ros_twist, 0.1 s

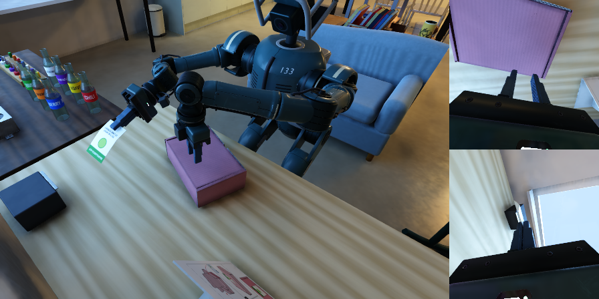R 661 -132 199, 94 7 -34, 34 4 94, 0. L 544 69 152, 1 0 -100, 28 96 0, 30. Base. Camera 870 500 671, -53 -51 -68, -71 71 2

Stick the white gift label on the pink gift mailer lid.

right_twist: {linear: {x: -0.261, y: 0.086, z: 0.046}, angular: {x: 0.01, y: -0.02, z: -0.04}}
right_gripper: {position: 0.000}
left_twist: {linear: {x: 0.000, y: 0.000, z: 0.000}, angular: {x: 0.00, y: 0.00, z: 0.00}}
left_gripper: {position: 0.030}
cmd_vel: {linear: {x: 0.000, y: 0.000}, angular: {z: 0.00}}
